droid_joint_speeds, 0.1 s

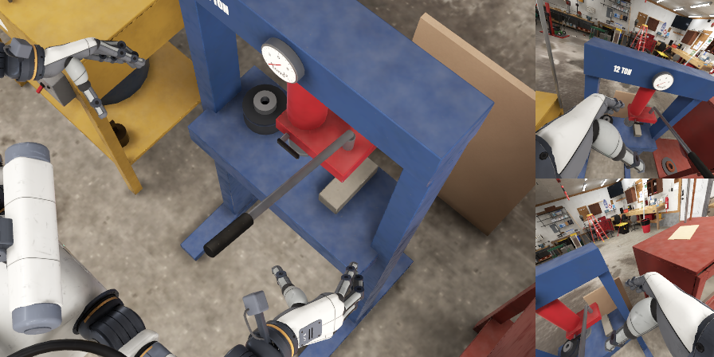R joints 156 78 -80 84 90 -104 72, 344 -399 1488, 58 55 -60, 69 -72 1, 96, tips 15 -12 123, 21 106 124, 4 106 125, -13 107 122, -28 104 102. L joints 126 50 -55 105 100 -91 103, 360 77 1474, 19 -77 -61, -97 -26 3, 96, tips 15 12 123, 21 -106 124, 4 -106 125, -13 -107 122, -28 -104 102. Torso joints 669. Camera 111 -541 2535, 26 27 -93, 69 -73 -2

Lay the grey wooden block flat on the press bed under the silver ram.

[-0.02, 0.02, 0.01, 0.02, 0.00, 0.01, 0.00, 0.00, 0.000, 0.000, 0.000, 0.000, 0.000, 0.000, 0.000, 0.000, 0.000, 0.000, 0.000, 0.000, 0.000, 0.000, 0.000, -0.01, 0.01, 0.00, 0.02, 0.00, 0.01, 0.01, 0.00, 0.000, 0.000, 0.000, 0.000, 0.000, 0.000, 0.000, 0.000, 0.000, 0.000, 0.000, 0.000, 0.000, 0.000, 0.000, -0.088]
